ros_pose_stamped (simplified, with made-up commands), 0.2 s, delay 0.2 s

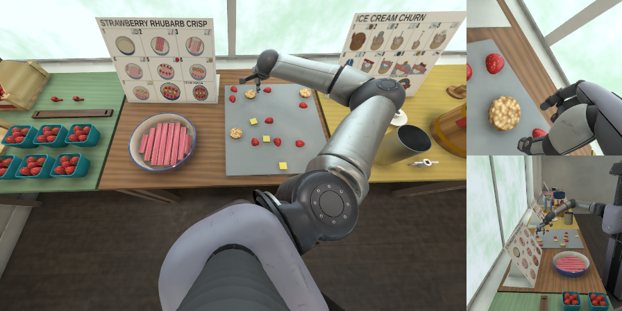R 548 -358 77, -3 -10 -99, 94 -33 1, 30, tips 13 10 105, 13 68 105, 5 37 62, -8 34 56. Base. Head -26 67. Camera 103 -28 581, 35 -17 -92, -44 -90 0
pose: {position: {x: 0.5475, y: -0.3576, z: 0.0774}, orientation: {x: 0.815, y: 0.578, z: -0.041, w: 0.033}}
gripper: {position: 0.0297}
thumb: {thumb_x: 0.0126, thumb_y: 0.0100, thumb_z: 0.1048}
index: {index_x: 0.0127, index_y: 0.0681, index_z: 0.1054}
middle: {middle_x: 0.0052, middle_y: 0.0365, middle_z: 0.0625}
ring: {ring_x: -0.0084, ring_y: 0.0339, ring_z: 0.0555}
base: {forward: 0.0000, left: 0.0000, turn_left: 0.000}
head: {pan: -0.454, tilt: 1.169}

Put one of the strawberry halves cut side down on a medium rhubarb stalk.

pose: {position: {x: 0.5505, y: -0.4345, z: 0.0535}, orientation: {x: 0.808, y: 0.582, z: -0.070, w: 0.050}}
thumb: {thumb_x: 0.0127, thumb_y: 0.0099, thumb_z: 0.1048}
index: {index_x: 0.0127, index_y: 0.0684, index_z: 0.1054}
middle: {middle_x: 0.0052, middle_y: 0.0366, middle_z: 0.0632}
ring: {ring_x: -0.0083, ring_y: 0.0339, ring_z: 0.0563}
base: {forward: -0.0001, left: -0.0001, turn_left: 0.000}
head: {pan: -0.454, tilt: 1.167}
